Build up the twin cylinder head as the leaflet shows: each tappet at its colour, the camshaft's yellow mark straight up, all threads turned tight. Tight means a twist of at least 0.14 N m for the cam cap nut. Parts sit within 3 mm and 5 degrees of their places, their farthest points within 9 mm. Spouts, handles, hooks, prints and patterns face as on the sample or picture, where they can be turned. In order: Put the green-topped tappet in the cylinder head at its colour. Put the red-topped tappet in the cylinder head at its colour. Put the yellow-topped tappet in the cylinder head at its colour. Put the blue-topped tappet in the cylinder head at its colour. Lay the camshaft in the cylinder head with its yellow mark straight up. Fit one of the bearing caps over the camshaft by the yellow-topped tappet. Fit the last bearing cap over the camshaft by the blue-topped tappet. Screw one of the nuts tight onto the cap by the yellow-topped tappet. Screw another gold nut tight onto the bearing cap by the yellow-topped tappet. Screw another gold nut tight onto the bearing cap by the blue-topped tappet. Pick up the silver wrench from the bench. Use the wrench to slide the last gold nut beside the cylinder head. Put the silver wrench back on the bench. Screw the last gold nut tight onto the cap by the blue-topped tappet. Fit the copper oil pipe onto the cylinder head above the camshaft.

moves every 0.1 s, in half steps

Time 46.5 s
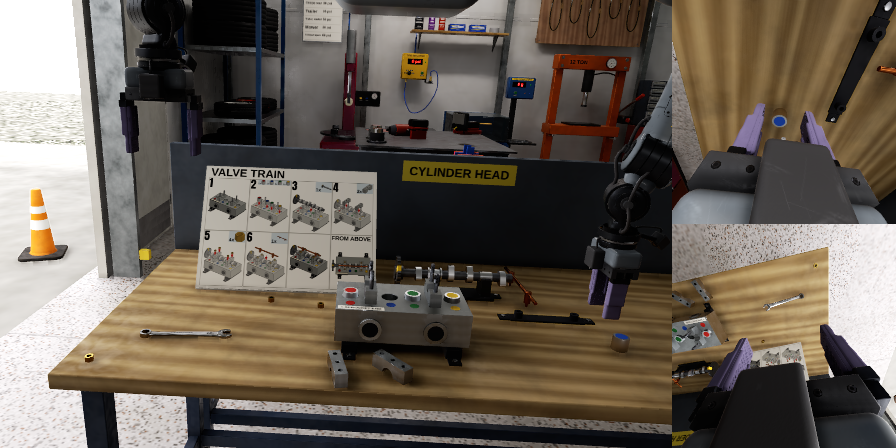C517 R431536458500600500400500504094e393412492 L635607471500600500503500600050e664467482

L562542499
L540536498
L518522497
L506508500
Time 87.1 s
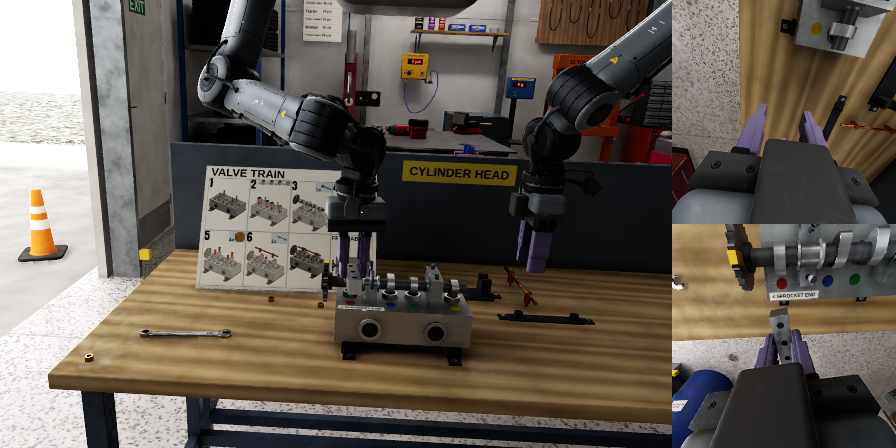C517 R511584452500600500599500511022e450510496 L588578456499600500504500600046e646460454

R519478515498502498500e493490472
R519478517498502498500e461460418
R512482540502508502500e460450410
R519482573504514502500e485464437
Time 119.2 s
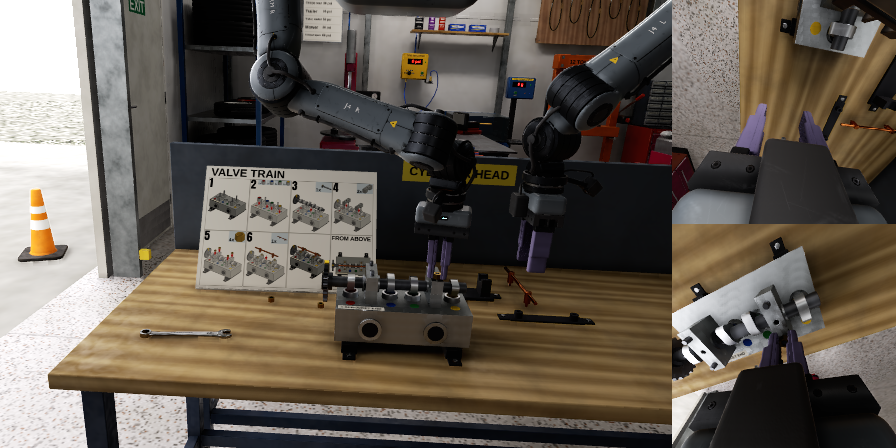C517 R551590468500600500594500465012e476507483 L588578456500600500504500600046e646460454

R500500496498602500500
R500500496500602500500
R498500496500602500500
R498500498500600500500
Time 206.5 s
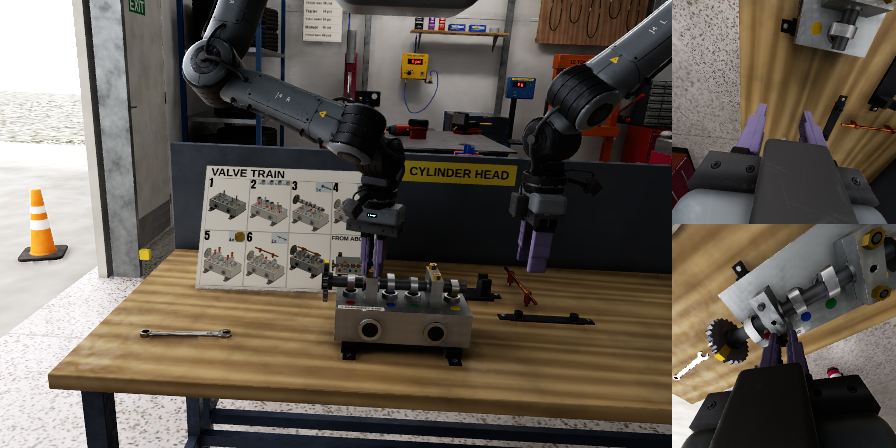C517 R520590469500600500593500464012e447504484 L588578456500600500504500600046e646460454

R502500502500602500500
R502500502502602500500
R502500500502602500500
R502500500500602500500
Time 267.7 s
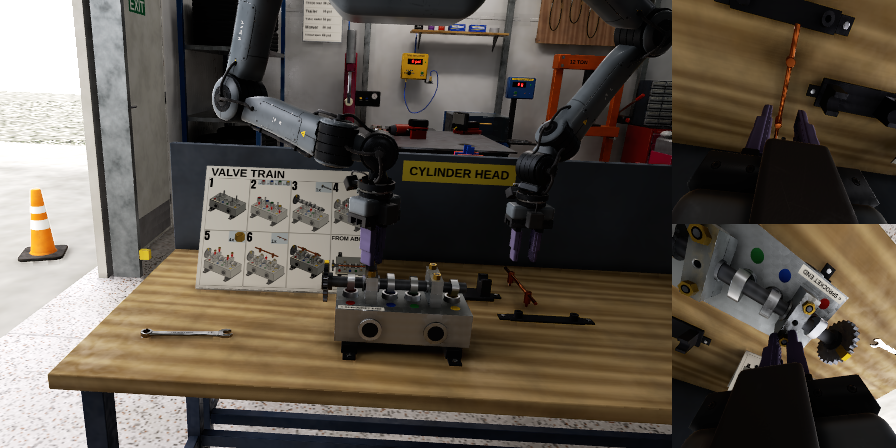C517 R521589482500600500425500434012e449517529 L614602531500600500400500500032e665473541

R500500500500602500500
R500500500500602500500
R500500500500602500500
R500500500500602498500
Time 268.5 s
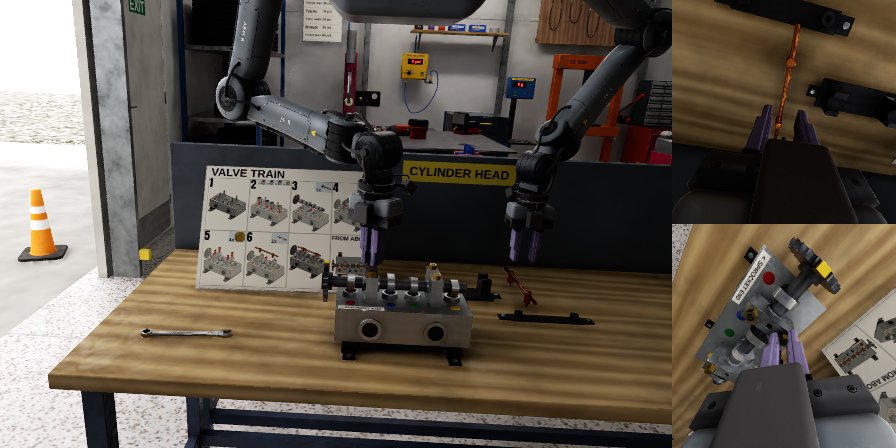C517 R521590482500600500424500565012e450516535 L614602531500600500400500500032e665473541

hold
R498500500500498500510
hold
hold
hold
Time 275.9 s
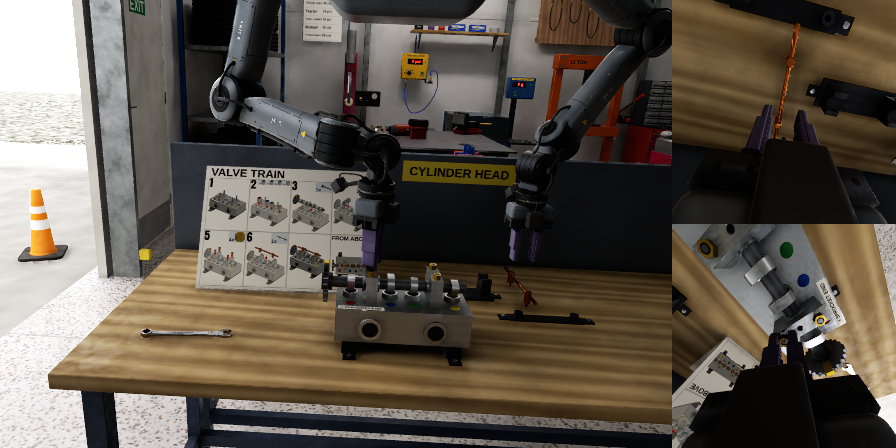C517 R521590482500600499448499415012e449517524 L614602531500600500400500500032e665473541

R500500500500600498500
R500500500500602498500
R500500500502602500500
R500500500502602500500
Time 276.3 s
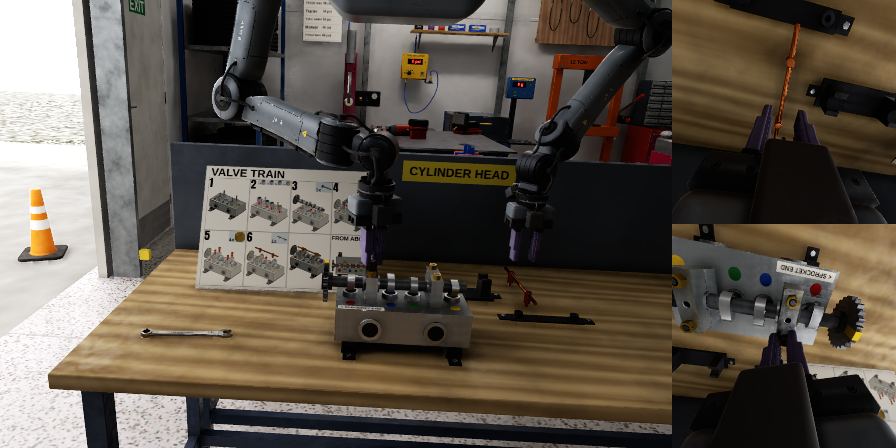C517 R521590482500600500403500477012e449517531 L614602531500600500400500500032e665473541

R500500500500602500500
R500500500500600500500
R500500500500600498500
R500500500500594500500
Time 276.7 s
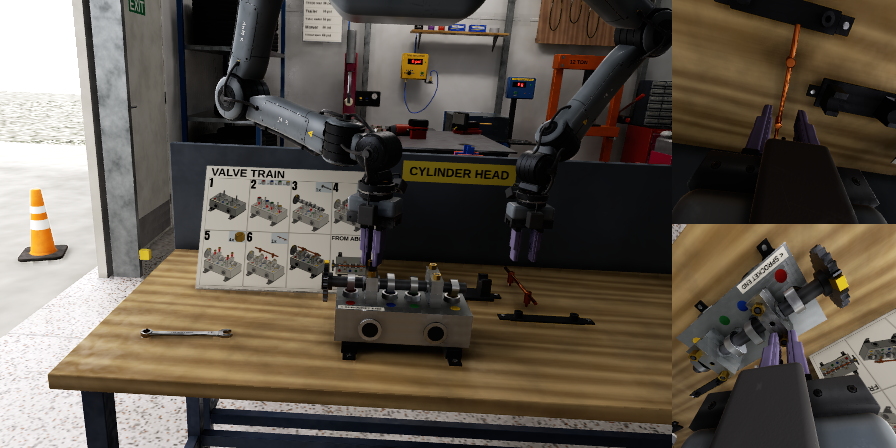C517 R521590482500600500410500544012e449516535 L614602531500600500400500500032e665473541

R500500500500558500500
hold
hold
R498500500500500500510
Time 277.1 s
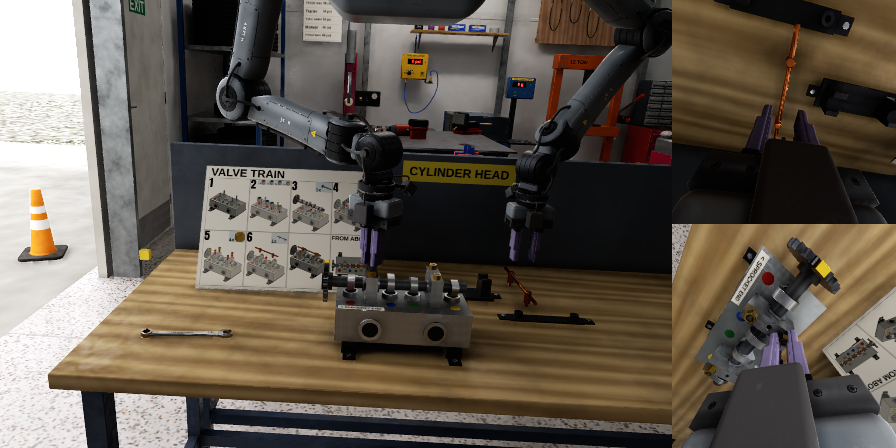C517 R521590482500600500424500565012e450516535 L614602531500600500400500500032e665473541

hold
hold
hold
R502500500500492500500
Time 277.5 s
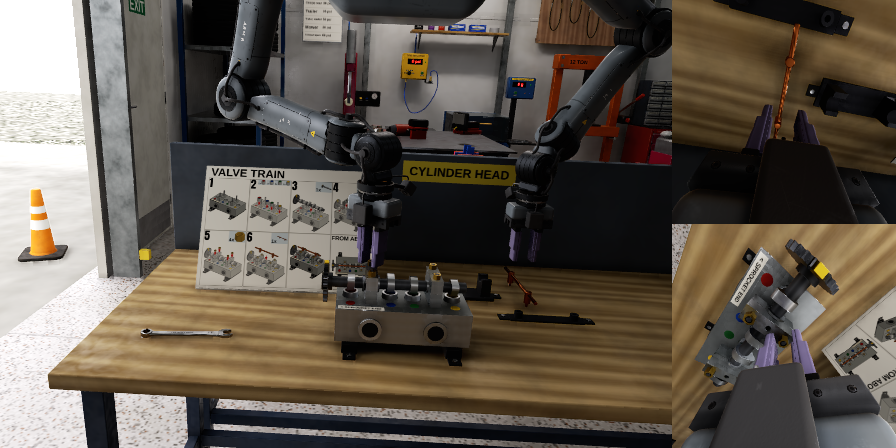C517 R521590482500600500424500565022e450516535 L614602531500600500400500500032e665473541

R502500500500456500500
R502500500500416500500
R500498498500400500500
R500500498500398500500
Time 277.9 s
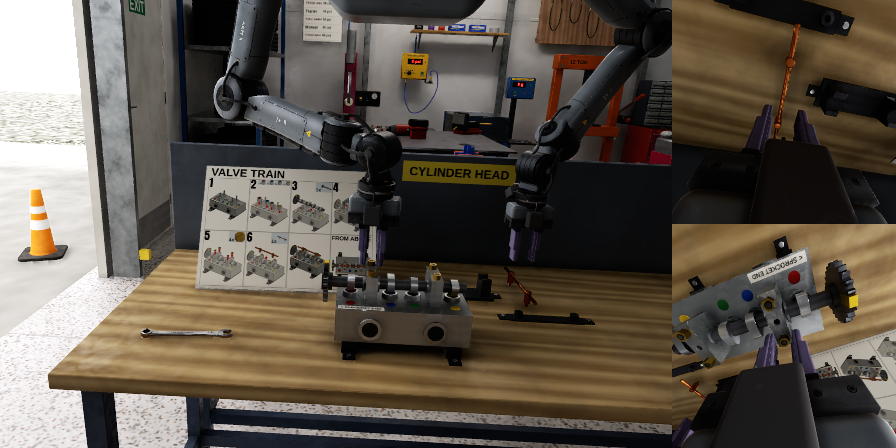C517 R521590482500600500400500509022e449516533 L614602531500600500400500500032e665473541

R500500500500398500500
R500500500500398500500
R500500500500400500500e503504476
R500500500500400500500
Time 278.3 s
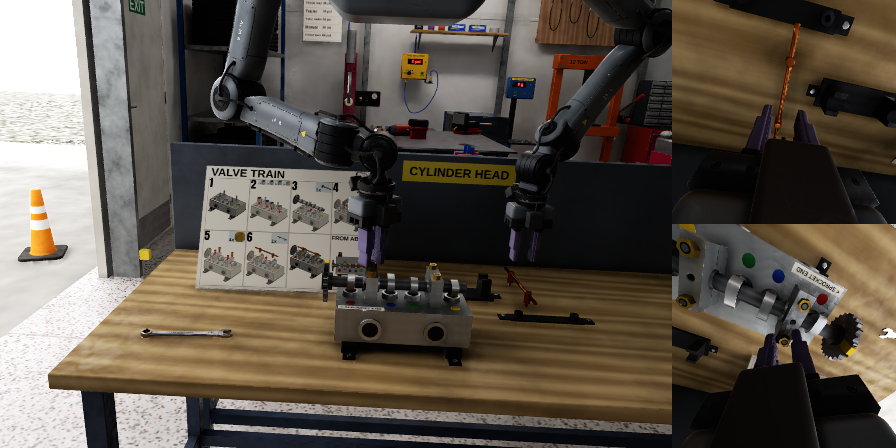C517 R521590482500600499423499436022e448517529 L614602531500600500400500500032e665473541

R500500500500398500500
R500500502502398500500
R502500500502400500500
R502500500500400500500e504502452
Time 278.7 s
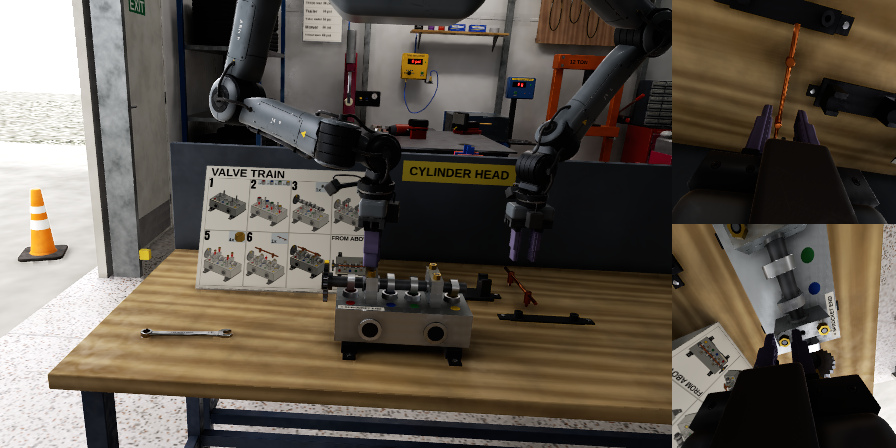C517 R521590482501600500491500400022e449518522 L614602531500600500400500500032e665473541

R500500500500398502500
R498500498500398502500
R502500500500400500500
R500502500500400500500
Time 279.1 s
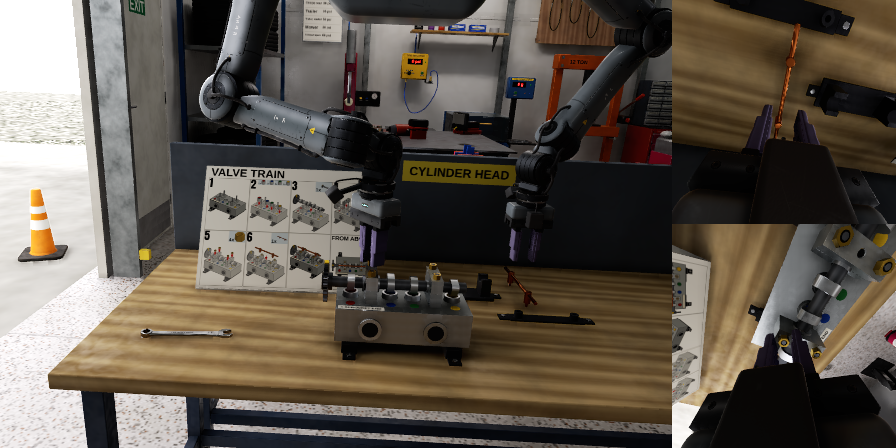C517 R521590482500600499564499424022e448517508 L614602531500600500400500500032e665473541

R498502500502400500500
R500500500502400502500
R500500500500398500500
R500500502500398500500
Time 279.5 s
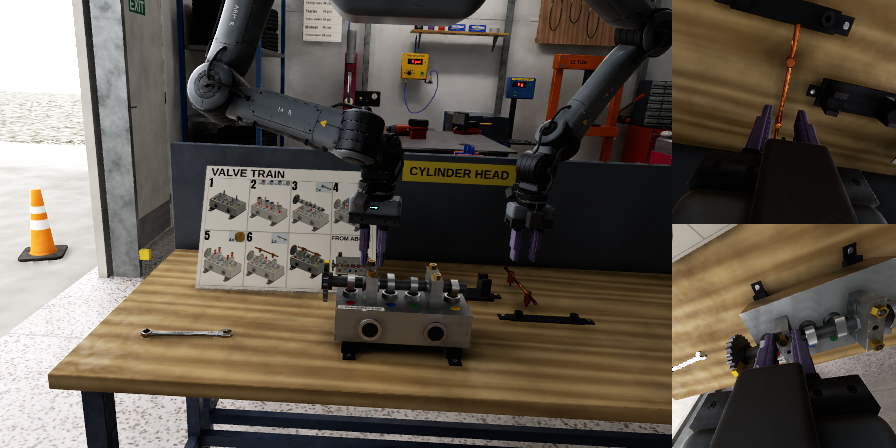C517 R521590482500600499600500491022e446513493 L614602531500600500400500500032e665473541

R498500500500398500500
R502500500500398500500
R500500500500400500500
R500500502502400500500
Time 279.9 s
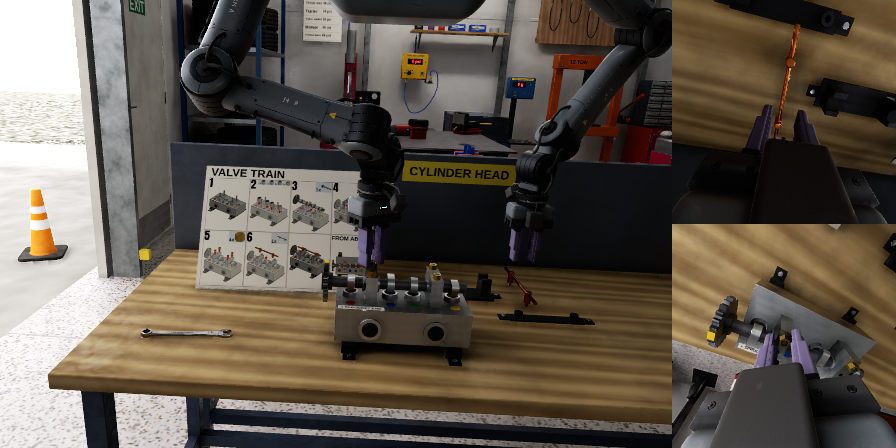C517 R521590482500600499577500564022e446507480 L614602531500600500400500500032e665473541

R502500500500398500500
R502500500500398500500e510476458
R500498500500398500500
R500498500500398500500
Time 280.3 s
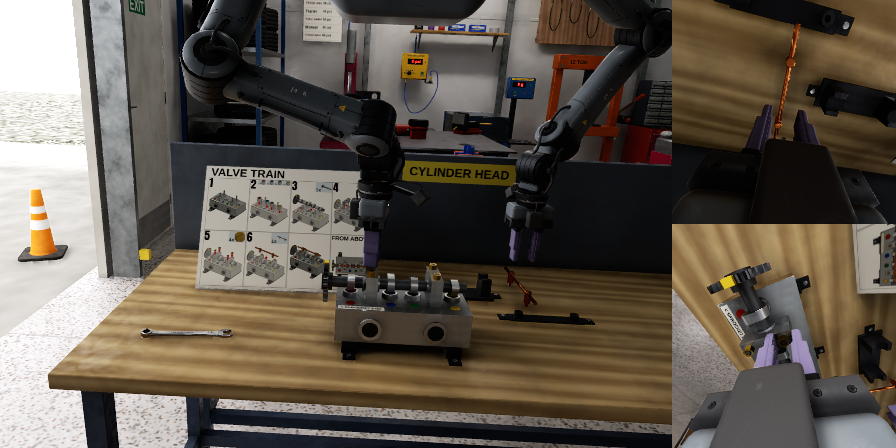C517 R521590482500600499518501598022e449501470 L614602531500600500400500500032e665473541

R500500498500398500500
R502500500500398500500
R500500502500398502500
R500500500500406502500e523474467
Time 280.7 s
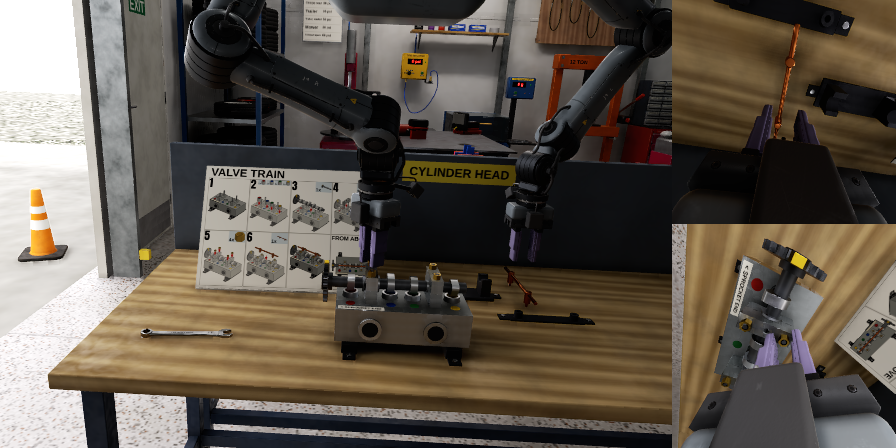C517 R521590482500600499436501577022e454494460 L614602531500600500400500500032e665473541

R500500500502442500500
hold
R500500500500498500500
R500500500500500500478
hold
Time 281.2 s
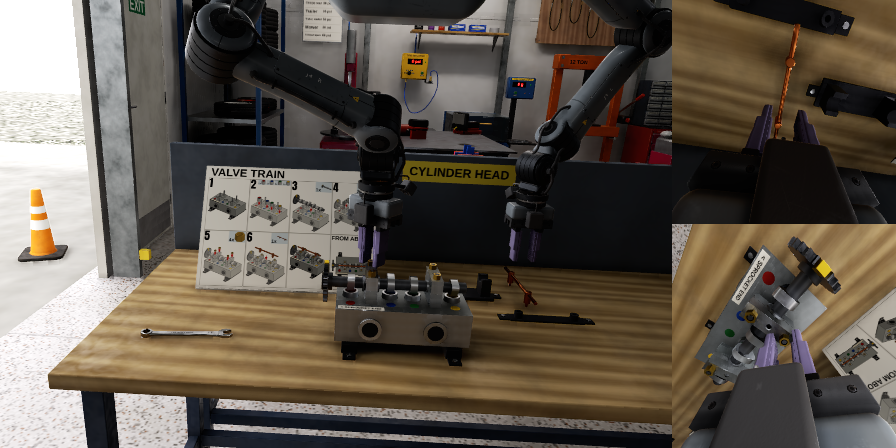C517 R521590482500600500424500565022e455492458 L614602531500600500400500500032e665473541

hold
hold
hold
hold
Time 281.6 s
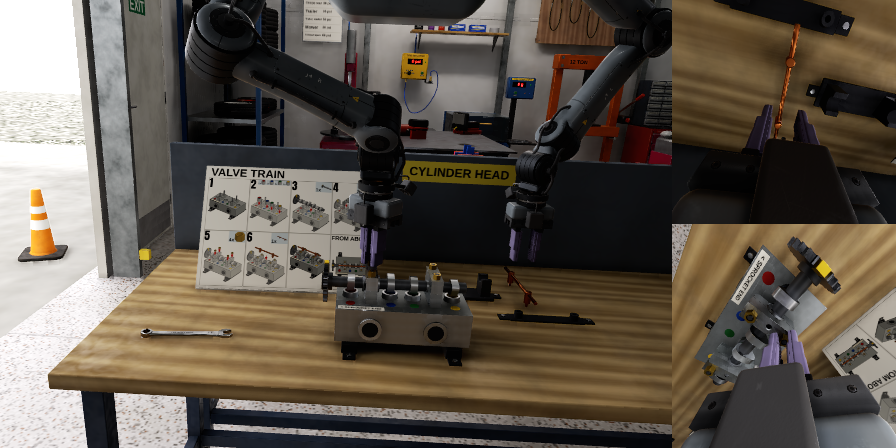C517 R521590482500600500424500565012e455492458 L614602531500600500400500500032e665473541

R500500500500508500500
R500500500500544500500
R500500500500582500500
R500500500500598500500
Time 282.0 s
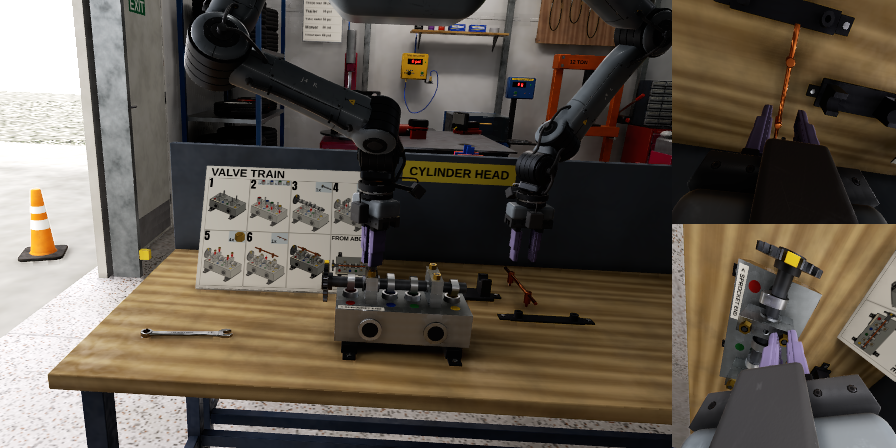C517 R521590482500600500458500591012e453495462 L614602531500600500400500500032e665473541

R500500500500602500500
R500500500500602500500
R500500500500602500500
R498500500500602500500e482530551
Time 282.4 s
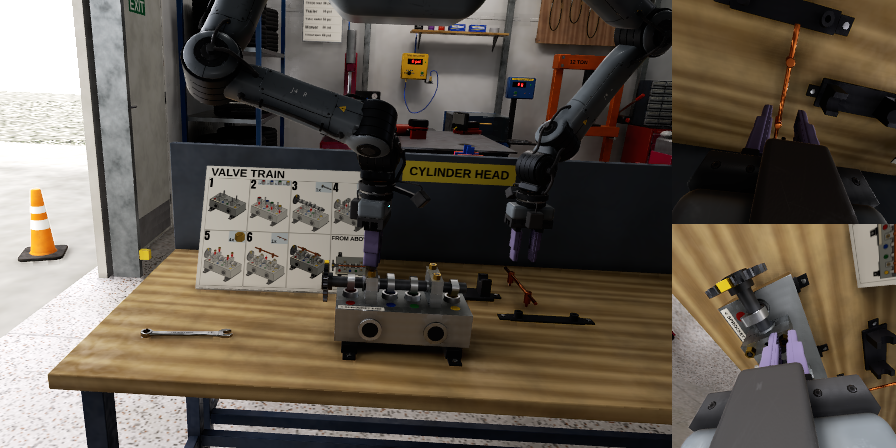C517 R521590482500600500535500594012e449502471 L614602531500600500400500500032e665473541

R500500500500602500500
R500500500500602500500
R500500502500602500500
R500500502500602500500
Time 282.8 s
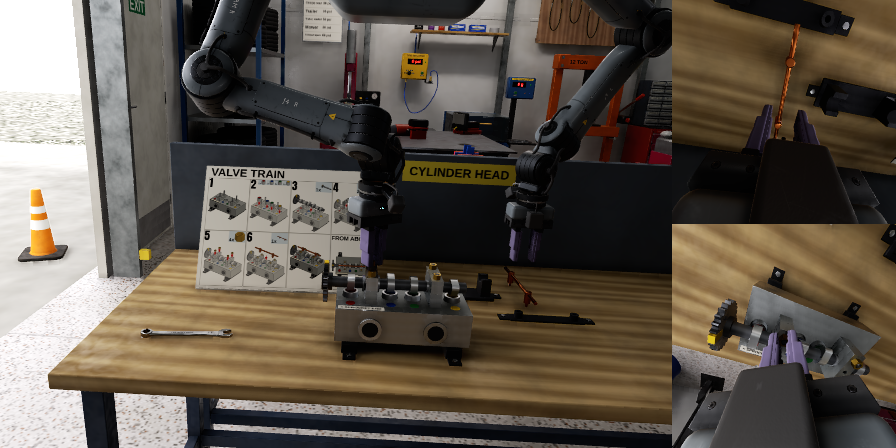C517 R521590482500600500591500542012e447508482 L614602531500600500400500500032e665473541

R500500502500600500500
R500500502500600500500
R500500502500602500500e501524562
R500500502500602498500
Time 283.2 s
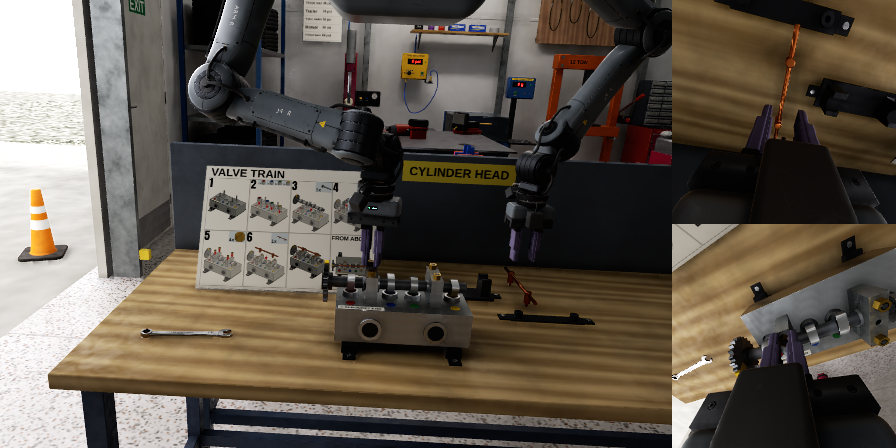C517 R521590482500600500594500466012e447513494 L614602531500600500400500500032e665473541

R500500502500602500500
R500500502500602500500
R502500502500602500500
R502500502500602500500
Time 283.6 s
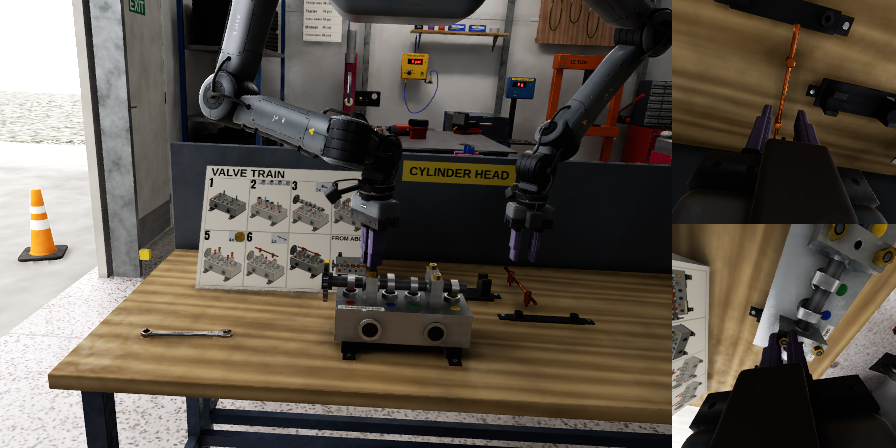C517 R521590482500600499551500414012e448516509 L614602531500600500400500500032e665473541

R502500500500602498500
R502500500500602498500
R502500500502602500500
R502500500502602500500
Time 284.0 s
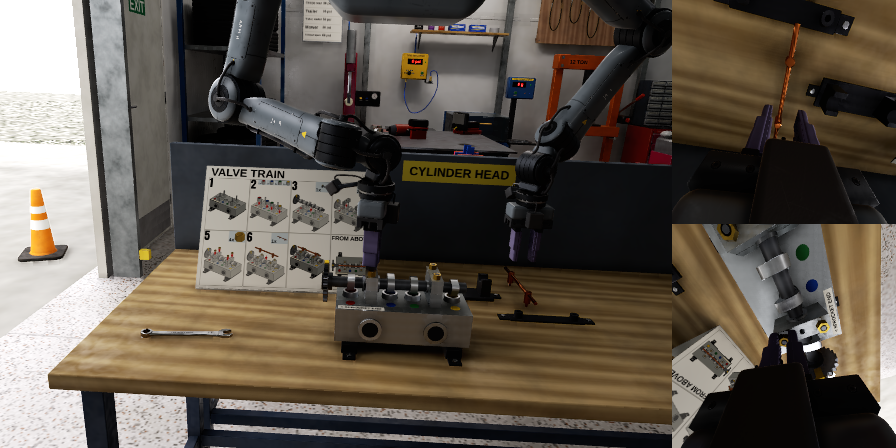C517 R521590482500600500466500406012e449517522 L614602531500600500400500500032e665473541

R502500500500602498500
R500500500500602498500
R500500500500594500500
R500500500500558500500
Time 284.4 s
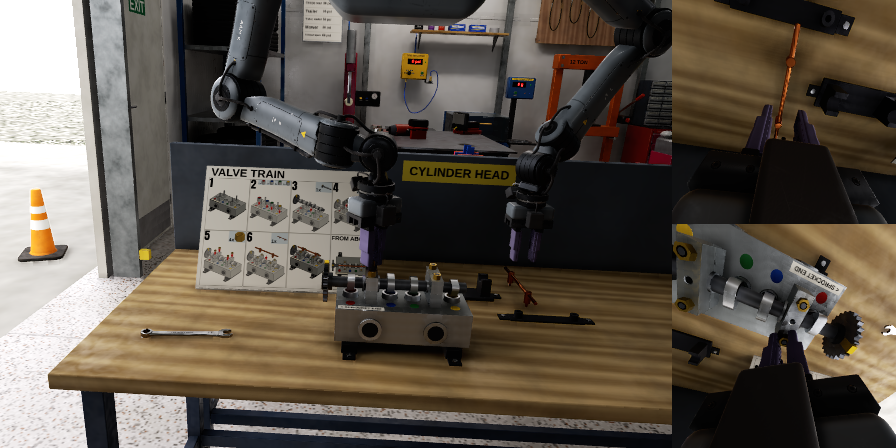C517 R521590482500600499413499450013e448517529 L614602531500600500400500500032e665473541

hold
R500500498500506500500
hold
R500500498500502500518
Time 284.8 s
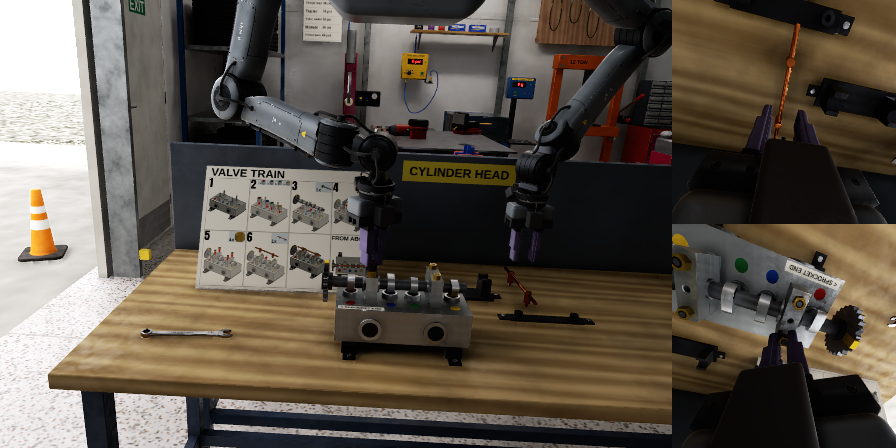C517 R521590482500600500411500454013e448517530 L614602531500600500400500500032e665473541

L500508500
R500498498 L500516500
R496492496 L500528500
R486482493500500500500 L500540500
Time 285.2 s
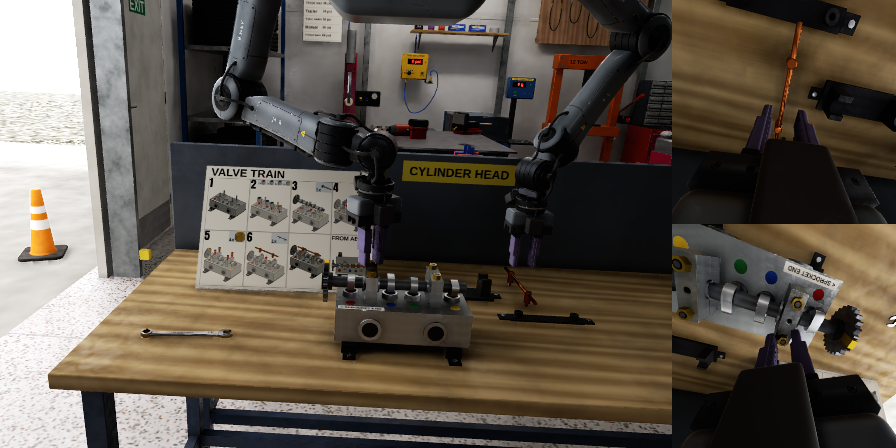C517 R520589481500600500411500454028e449517530 L614607531501600500400501500032e663476542

R465468485500496500500 L498544502
R445462476500494500500 L500542504
R423462467500492500500 L502538500
R410466460500490500500 L500534500500500502500
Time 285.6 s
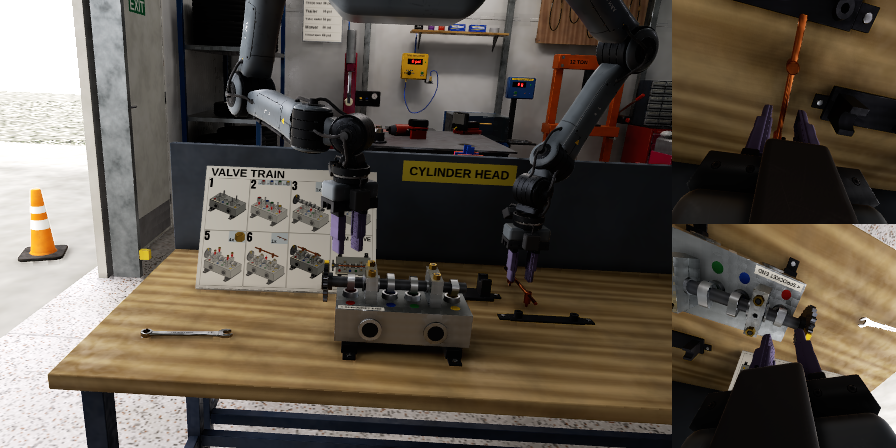C517 R509582477500600500413500450031e453515543 L614615531500600500400500500032e658482543

R402474458500490500500 L500526500
R400480458500490502529 L502518500
R400484456498490502500e586504504 L502510498
R400488456498490502500e585508480
